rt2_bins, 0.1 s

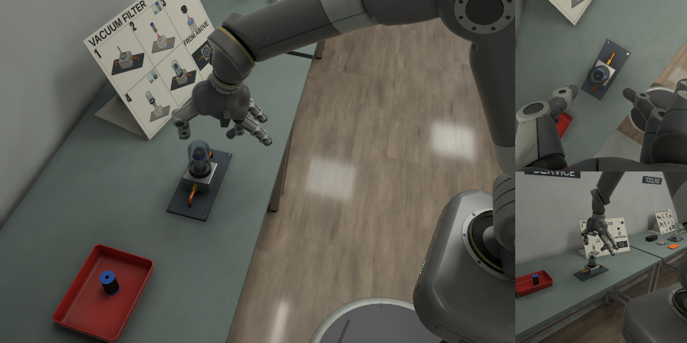R 668 0 205, 27 -5 -96, -74 -64 -18, 80, tips 0 -53 176, 30 124 157, 0 50 178, -30 124 157. Camera 277 574 936, 26 -57 -78, -88 -48 5

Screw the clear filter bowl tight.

0 120 128 131 125 119 139 120 128 128 128 128 128 128 128 128 128 128 128 128
